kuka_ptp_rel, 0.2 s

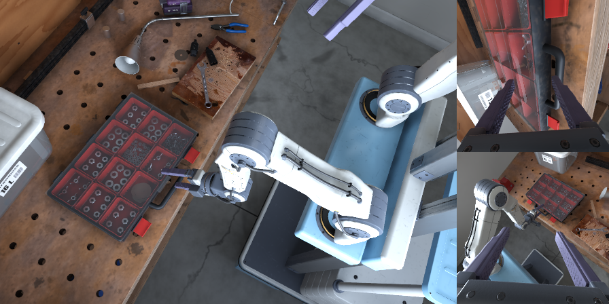R joints -7 -17 93 31 81 160, 560 -23 623, 30 55 -78, 54 -77 -34, 80. L joints 8 58 134 -1 -63 83, 734 244 76, 77 9 -63, -64 5 -77, 65. Torso joints 881. Camera 573 521 1124, 4 -39 -92, -89 -44 15

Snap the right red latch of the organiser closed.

L: PTP_REL {A1 -6.86, A2 -0.92, A3 0.62, A4 3.32, A5 0.60, A6 2.94}
L: GRIP(79.6)
